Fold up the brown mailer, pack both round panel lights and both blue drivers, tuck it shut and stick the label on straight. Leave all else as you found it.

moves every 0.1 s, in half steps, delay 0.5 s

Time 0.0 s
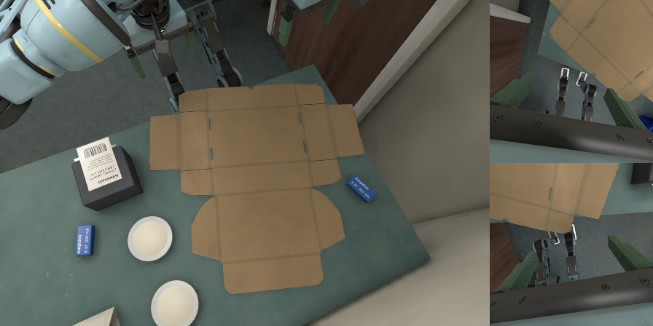C570 R465636355501600500417501444110e403604314 L541630376500600500417500445110e594588431

hold
R500506500e504512499 L500506500e503528492
R500522500e510538496 L500522500e504574478
R500538500501500501500e512558492 L501540499e506604468
R501546499e513562494 L500546497e502610469
R501542499e510556493 L500542500e499596474
R500538500e509548495 L500538500e497580479
R500532500e506540495 L500530500e494570478
R500518500e506526495 L500514500e497544484
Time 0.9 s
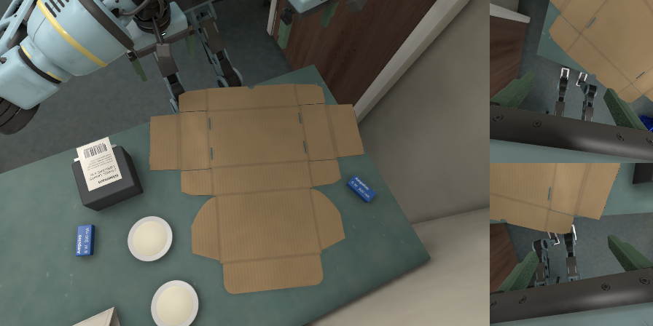C570 R465641355501600501417501444110e405612313 L541634376500600500417500445110e595602427

L499502501
hold
R500500500
hold
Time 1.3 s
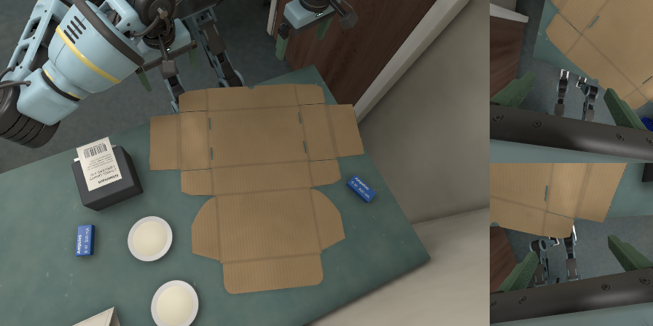C570 R466649355500600501417501445110e407623312 L541643376500600500417500445110e594621422

hold
B499497498
B497492494
B494484488
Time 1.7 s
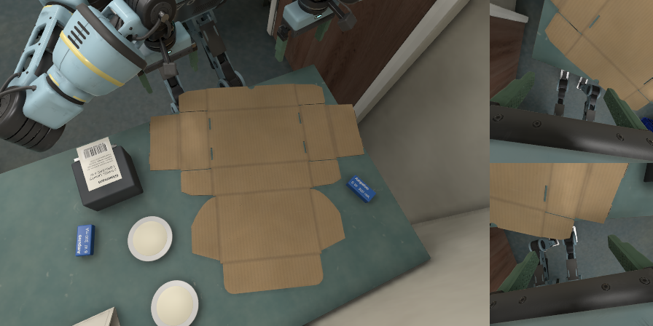C570 R466650355500600501417501445110e408624312 L541643376500600500417500445110e594623421

B491477482
B489472478
B488470477
B487468476
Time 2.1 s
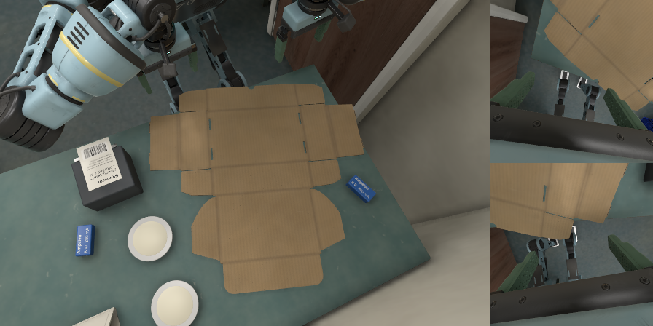C570 R462650355500600501416501446110e405624312 L538643375500600500416500446110e592623420

B487469476
B489472478
B491476482
B493482486
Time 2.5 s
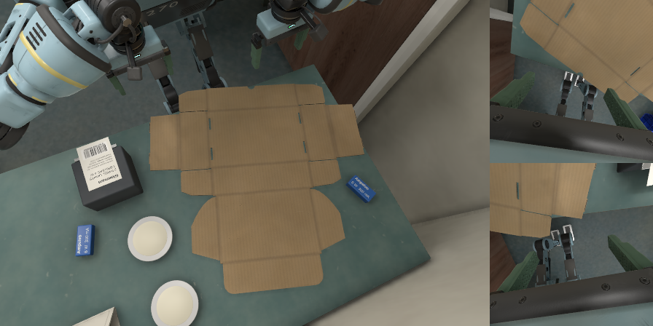C570 R443650352500600501413501451110e385624313 L520643367500600500412500452110e578623409

B496490491
hold
hold
hold
